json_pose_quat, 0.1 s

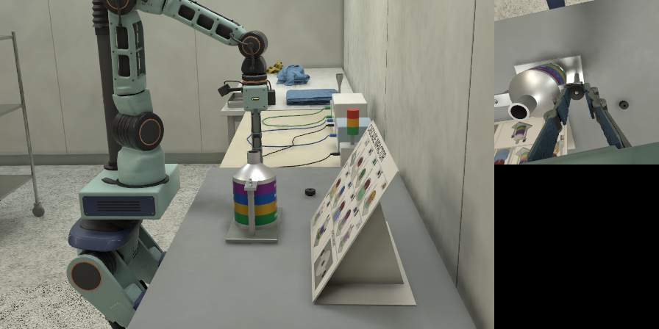R 363 -74 1028, 0 -1 -100, -10 100 -1, 29. Base. Camera 501 -1590 1442, -10 95 -28, 99 10 -4
{"arm": {"position": [0.363, -0.074, 1.028], "rotation": [0.001, -0.048, 0.999, -0.004], "gripper": 0.029}, "base": [0.000, 0.000, 0.000]}

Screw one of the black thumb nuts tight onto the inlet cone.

{"arm": {"gripper": 0.050}}
